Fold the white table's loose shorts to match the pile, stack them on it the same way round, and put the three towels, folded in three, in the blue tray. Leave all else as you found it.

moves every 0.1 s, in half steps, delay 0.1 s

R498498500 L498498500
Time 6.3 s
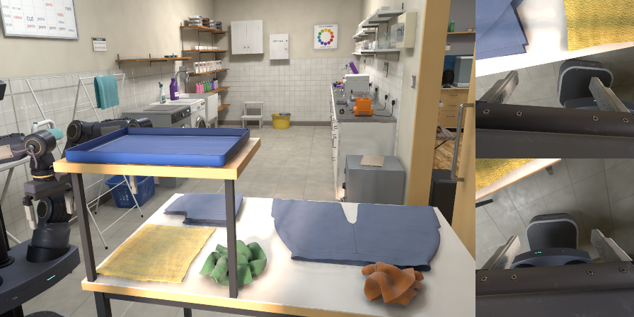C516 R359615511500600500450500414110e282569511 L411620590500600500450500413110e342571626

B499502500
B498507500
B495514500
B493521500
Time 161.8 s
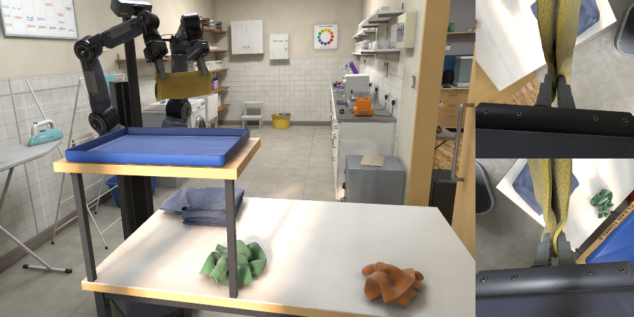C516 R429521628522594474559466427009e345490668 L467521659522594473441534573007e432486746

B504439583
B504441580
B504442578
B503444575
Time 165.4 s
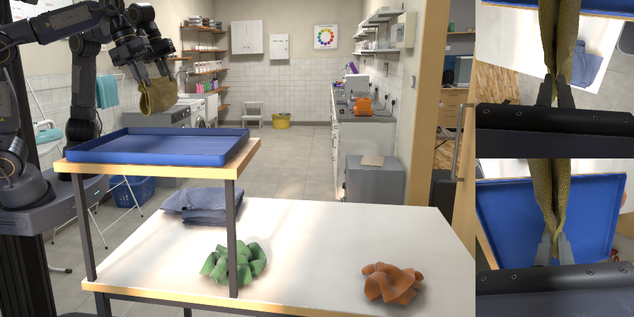C516 R433521526533594493592466480009e345490506 L443521574534594493408534520007e359486622

B504444499
B503449500
B503456500
B503462500
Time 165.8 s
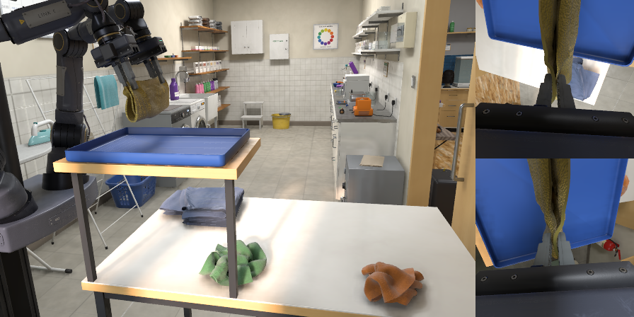C516 R430521502533594494592466480009e341490482 L440521550534594493408534520007e356486597

B503468500
B501477500
B501484500
hold
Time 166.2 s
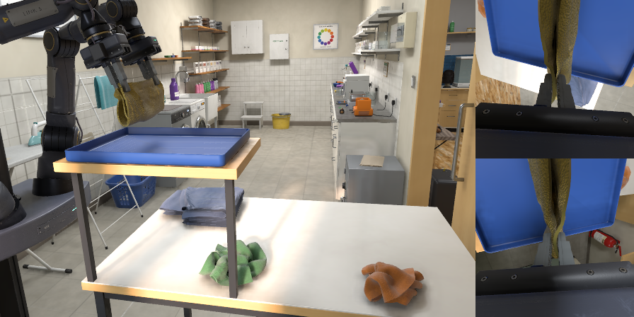C516 R428521490533594493592466480009e339490468 L438521538534594493408534520007e354486584

hold
hold
hold
hold
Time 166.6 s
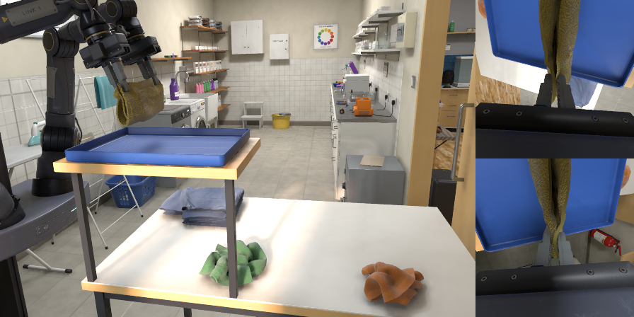C516 R428521491533594493592466480009e339490467 L438521538534594493408534520007e354486582

hold
hold
hold
hold
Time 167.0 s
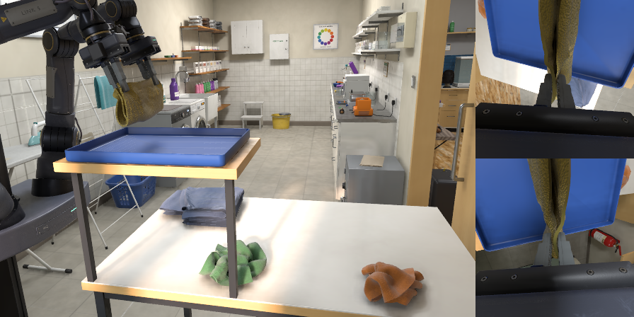C516 R428521490533594493592466480009e339490467 L438521538534594493408534520007e354486582

R506500499498500498500 L506500499498500498500
R515502495499500496500 L515502495499500496500
R530504491499500494500 L530504491499500494500
R541506487498500489500 L541506487498500489500
